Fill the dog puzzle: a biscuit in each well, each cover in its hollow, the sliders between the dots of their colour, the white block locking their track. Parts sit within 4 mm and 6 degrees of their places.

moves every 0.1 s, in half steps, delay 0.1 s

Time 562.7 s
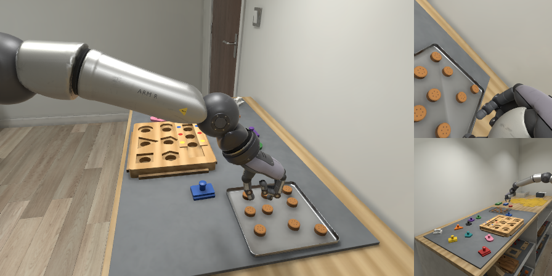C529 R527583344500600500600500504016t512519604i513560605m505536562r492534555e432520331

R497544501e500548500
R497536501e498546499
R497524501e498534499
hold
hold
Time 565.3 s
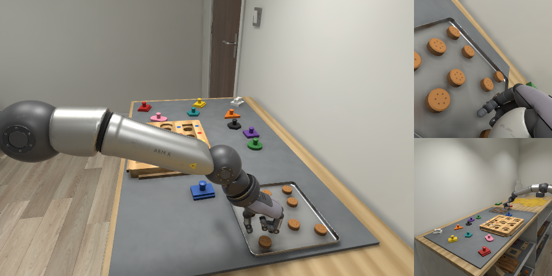C529 R530605344500600500600500504020t512516604i513562605m505536562r492534556e435542330

R497472501500508500500
R497470501500518500500
R497472501500528500500
R496472498500536500500
R496474495498538499500
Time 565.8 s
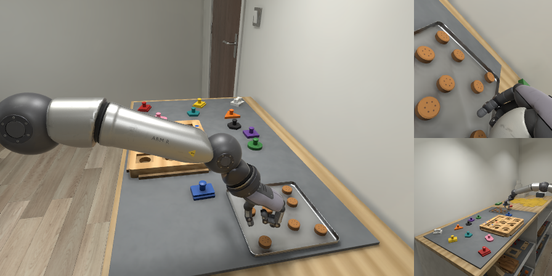C529 R530599344500600500600500494020t512516604i513562605m505536562r492534556e434539332

R493482492498538499500
R492490489500534500500
R492498486500526500500
R493502487
R495504493500506500500
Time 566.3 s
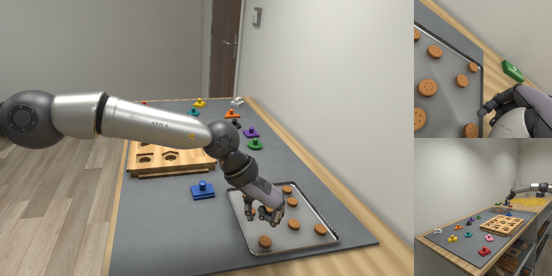C529 R529596342500600500595500468020t512516604i513562605m505536562r492534556e433540337

hold
hold
hold
R500492496
R503490490
R507492483498496499500
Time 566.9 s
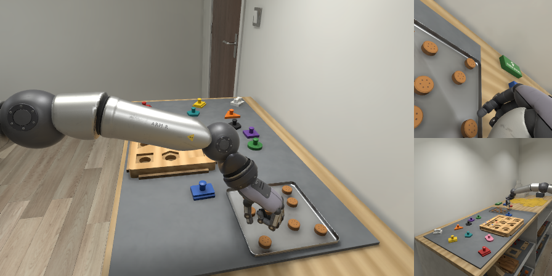C529 R529597340500600500594500465020t512516604i513562605m505536562r492534556e433540337

R508500481498492499500
R509508484500482500500
R507516488500472500500
R502522492501470498500
R499522497501474498500
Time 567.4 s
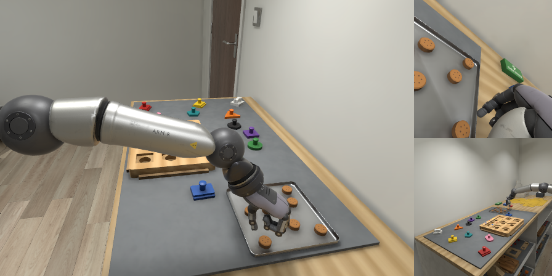C529 R531598337500600500597500474020t512516604i513562605m505536562r492534556e435541333

R497522501500484500500
R497522501
R497522501
R499516502
hold
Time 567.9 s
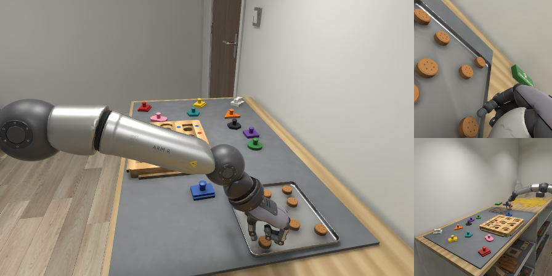C529 R531603336500600500599500486020t512516604i513562605m505536562r492534556e435542330

hold
hold
R497498501
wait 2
Rt501504500i500495500
R497500501t501505500
Ri500494500
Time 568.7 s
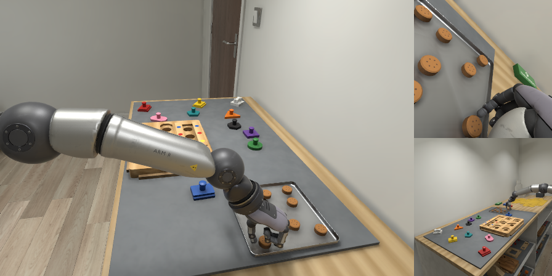C529 R531605336500600500599500486019t512517604i513561606m505536562r492534556e436543330

Rt500504500i500494500
Rt500503500i500494500
Rt500502500i500496499
R497490501t500506499i501493498m500500498r500500498
R497480501m500500497
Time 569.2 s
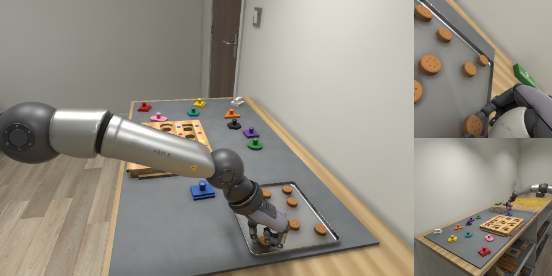C529 R531605336500600500599500486013t513520605i513555606m505536562r492534556e436543330

R493462505500496500500t501509498i501492498r500500497
R482450513500492500500m500500497
R453450531500484500500r500500498
R425462550500476500500m500500497r500500498
R411478559500472500500
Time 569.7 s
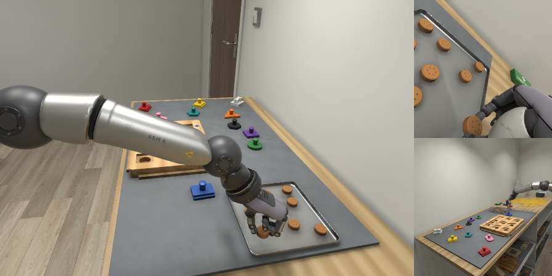C529 R529598338500600500600500491012t513521604i513555606m505537558r492534552e433534331

R415488556500474500500m500500497r500500498
R436496542500482500500
R454498530500488500500
R475500516m500501499r500501498
hold
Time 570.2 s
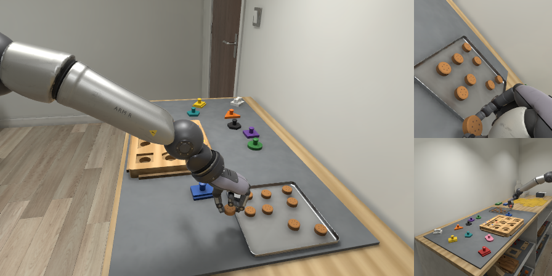C529 R513595349501600500600499507012t513521604i513555606m505537555r492534550e423518335

R496498503
hold
hold
B500499502
B500497509
B499495520
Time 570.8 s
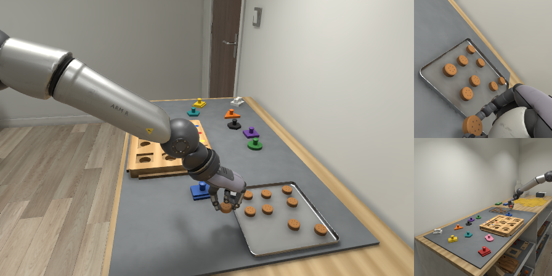C529 R511595350500600500600500509012t513521604i513555606m505538554r492535548e423517335

B499492531
B499489541
B500486550
B499484558
B499482566
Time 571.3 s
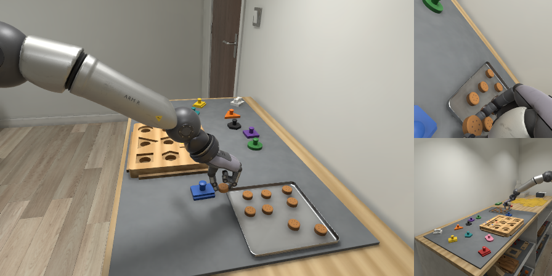C529 R511595369500600500597500523012t513521604i513555606m505538554r492535548e425517340

B499481572
B500480576
B499479579
B499478581
B499478582
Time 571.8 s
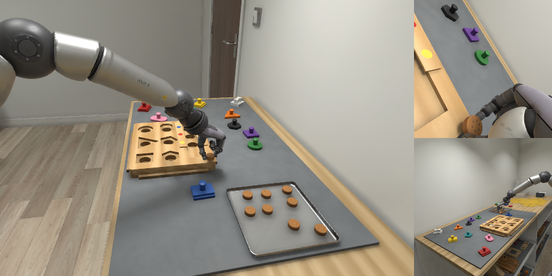C529 R501595404500600500587500549012t513521604i513555606m505538554r492535548e426517352

B500478581
B499479578
B499480574
B499481569
B499483562
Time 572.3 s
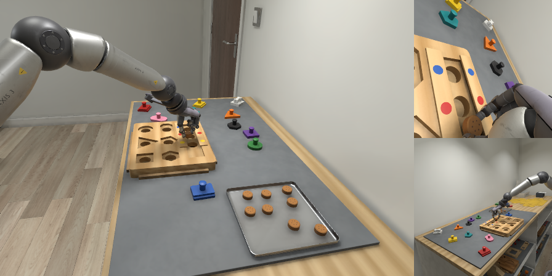C529 R482595436500600500570500571012t513521604i513555606m505538554r492535548e425517366

B499485554
B500488546
B500490537
B499493527
B499496516
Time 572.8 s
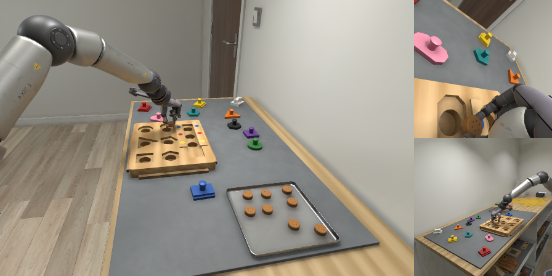C529 R466595453500600500556500583012t513521604i513555606m505538554r492535548e422517374

hold
hold
hold
hold
R494508499
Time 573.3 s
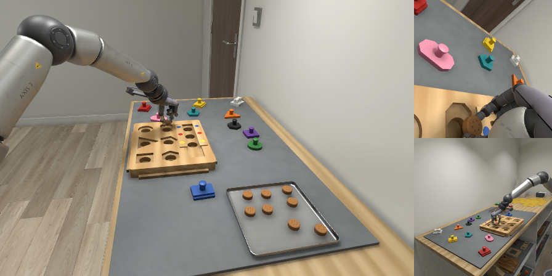C529 R464595454500600500555500584012t513521604i513555606m505538554r492535548e421517375

R489518498500502500500
R489524498
R492520499
R496516499500502500500
R498512498
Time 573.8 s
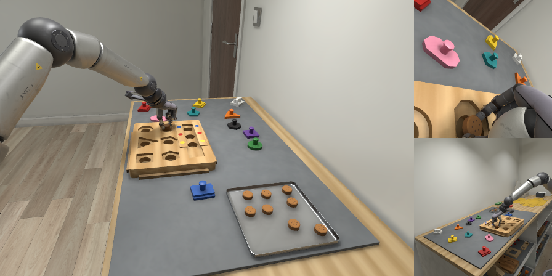C529 R463599454500600500556500583012t513521604i513555606m505538554r492535548e420518376

R498508498
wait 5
R498500500
hold
hold
Rt500506499i501494499
R498498498t500502500i500498500
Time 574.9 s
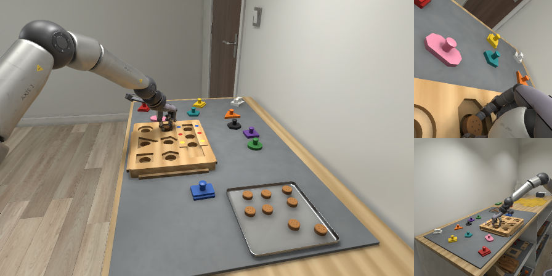C529 R463600454500600500556500583012t513521604i513555605m505538554r492535548e420519377

Rt500499500i500501500
R498496500t500498500i500502500
R498488500t500497500i500503500
R502480498t500496500i500504500
R510474486500502500500i500506500m500500502r500499503
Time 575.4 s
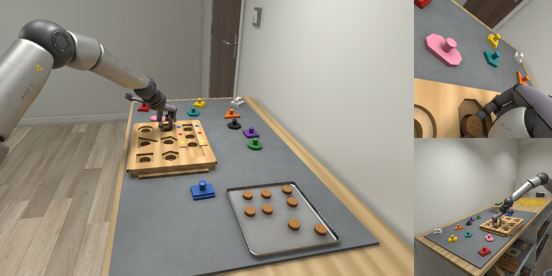C529 R463600454500600500556500583016t513518605i513557606m505538554r492535548e420519377

R524474472500508500500t500499500m500500505r500499505
R546480448500516500500m500500505
R567488426500526500500m500500505r500500504
R582494409500534500500m500499504r500500503
R588498404500538500500i500499500
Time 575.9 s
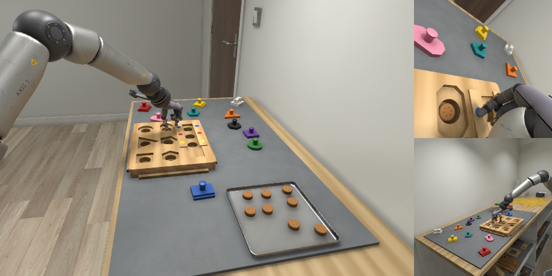C529 R470596447500600500563500578021t512516605i513563606m505537559r492534553e421514373

R589498402500540498500
R589498402498540498500
R589498400498540498500
R589498402500540500500
R589498402500540500500
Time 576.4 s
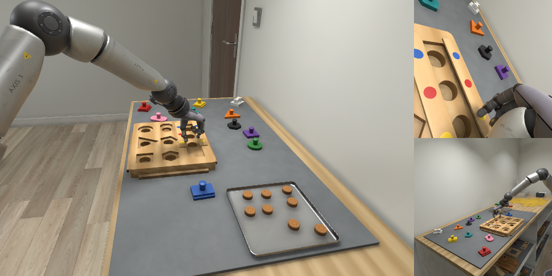C529 R490596425500600500583500556020t512516605i513562606m505536562r492534555e425511369

R591498402500538500500
R589498400500538500500
R589498402500540498500
R589498402500540498500
R589498402498540498500
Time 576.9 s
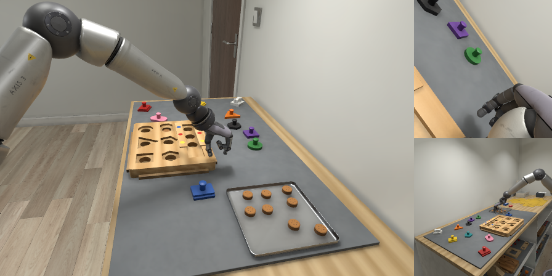C529 R510596403500600501596500528020t512516605i513562606m505536562r492534555e432512366

R589498402500540500500
R587498402500538500500
R582498409500536500500
R572498419498530498500
R553500441500522498500
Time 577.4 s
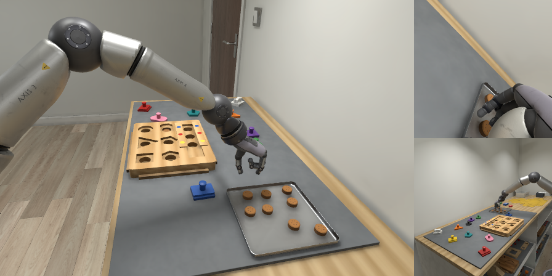C529 R531596382499600500600501499020t512516605i513562606m505536562r492534555e443518364

R536502460500512498500
R517502479
R507500491
hold
hold
